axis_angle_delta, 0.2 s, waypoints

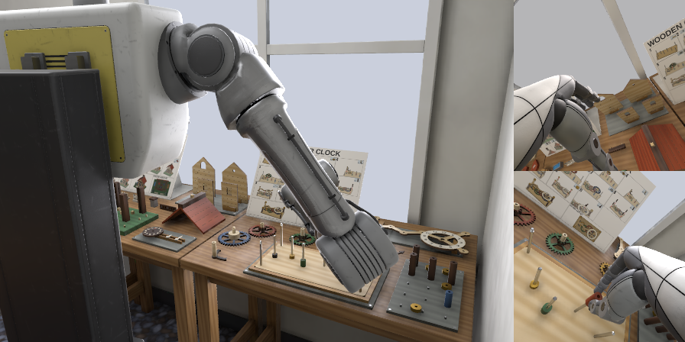R 456 -362 105, 0 0 -100, 99 -17 0, 3, tips 16 38 134, 17 64 135, 7 49 68, -11 47 61. L 649 202 370, 0 0 -100, -100 0 0, 104, tips 9 10 133, 25 -112 135, 6 -113 135, -11 -113 131. Base. Camera -565 -525 607, 90 32 -29, 33 -94 -2

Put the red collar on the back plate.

right position: 0.0 0.0 -0.2; rotation: 0.10 0.05 -0.99 0.1; gripper: 0.0; thumb: 0.3 1.0 -0.3; index: 0.1 -0.9 -0.3; middle: 0.0 0.0 0.0; ring: 0.0 0.0 0.0
left position: 0.0 0.0 0.0
base: 0.0 0.0 0.0
